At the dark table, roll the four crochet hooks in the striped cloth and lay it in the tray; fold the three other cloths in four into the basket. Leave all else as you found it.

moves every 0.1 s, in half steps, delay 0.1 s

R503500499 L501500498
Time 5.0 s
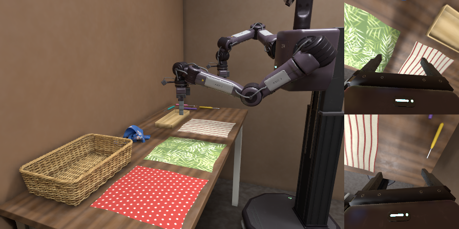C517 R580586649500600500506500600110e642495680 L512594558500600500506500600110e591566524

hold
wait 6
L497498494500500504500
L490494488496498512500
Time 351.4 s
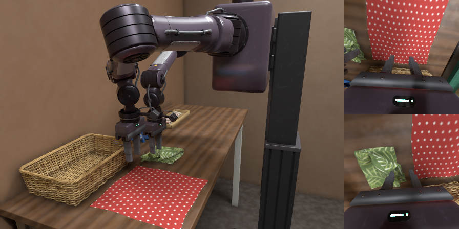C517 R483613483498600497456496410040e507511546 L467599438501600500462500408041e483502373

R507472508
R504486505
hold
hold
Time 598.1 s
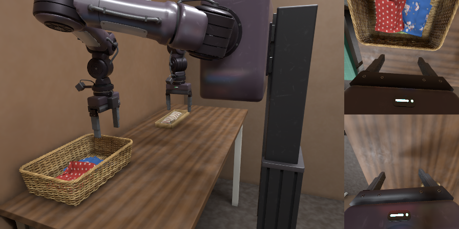C517 R508585535499600499408500539101e568496572 L447579448500600500539500592101e450487380

R507478499500500500504 L555484477500500500504e508486480
R505482498 L541488481
R504488497 L525494486
L513498493
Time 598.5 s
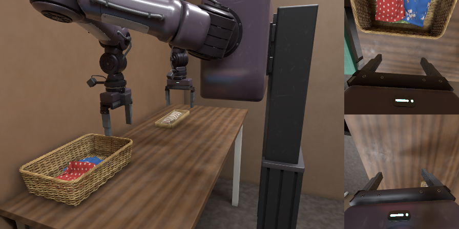C517 R509580535499600499408500539110e570495572 L457575444499600500539500592110e452483375

hold
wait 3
R501500498
R502500496
hold
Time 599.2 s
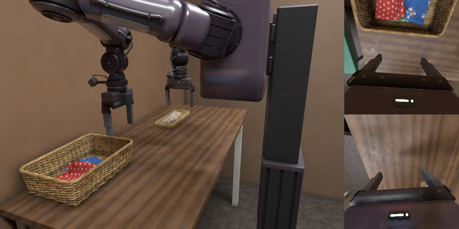C517 R509580535500600499408500539110e570495572 L458575444500600500539500592110e453483374

hold
R501502498
hold
hold
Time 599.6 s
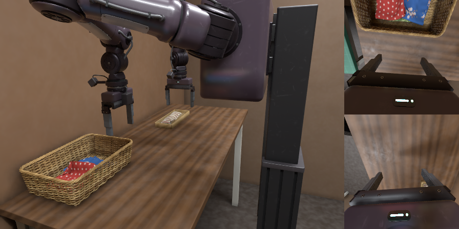C517 R509580534499600499408500539110e570495572 L458575444500600500539500592110e453483374

hold
hold
hold
hold
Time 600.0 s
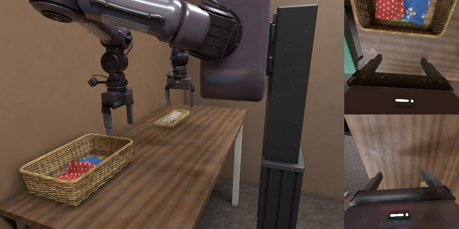C517 R509580534500600499408500539110e570495572 L458575444500600500539500592110e453483374

done
